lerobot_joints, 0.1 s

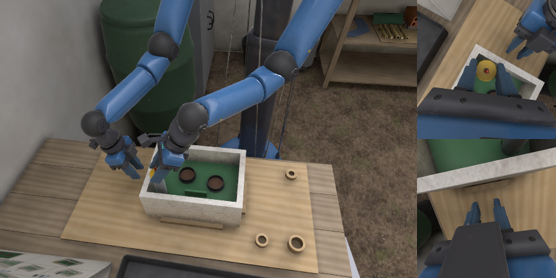R joints 10 32 52 17 -92 -115, 588 -244 100, -7 30 -95, 97 24 1, 28. L joints -28 32 66 16 -70 150, 623 -134 199, 30 -44 -85, -83 -55 -1, 37. Torso joints 823. Base. Camera 968 183 850, -60 -26 -76, -38 93 -2
{"right_j1.pos": 10.3, "right_j2.pos": 31.9, "right_j3.pos": 52.5, "right_j4.pos": 16.5, "right_j5.pos": -91.7, "right_j6.pos": -114.6, "right_grip.pos": 30, "left_j1.pos": -27.7, "left_j2.pos": 31.8, "left_j3.pos": 66.4, "left_j4.pos": 15.5, "left_j5.pos": -70.2, "left_j6.pos": 149.6, "left_grip.pos": 40, "t1.pos": 823.1, "forward.pos": 0.0, "left.pos": 0.0, "turn_left.pos": 0.0}

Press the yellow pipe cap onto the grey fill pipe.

{"right_j1.pos": 10.4, "right_j2.pos": 32.8, "right_j3.pos": 50.7, "right_j4.pos": 16.6, "right_j5.pos": -91.0, "right_j6.pos": -114.9, "right_grip.pos": 30, "left_j1.pos": -27.9, "left_j2.pos": 32.6, "left_j3.pos": 62.8, "left_j4.pos": 15.2, "left_j5.pos": -68.7, "left_j6.pos": 149.2, "left_grip.pos": 1, "t1.pos": 822.1, "forward.pos": 0.1, "left.pos": 0.0, "turn_left.pos": 0.0}
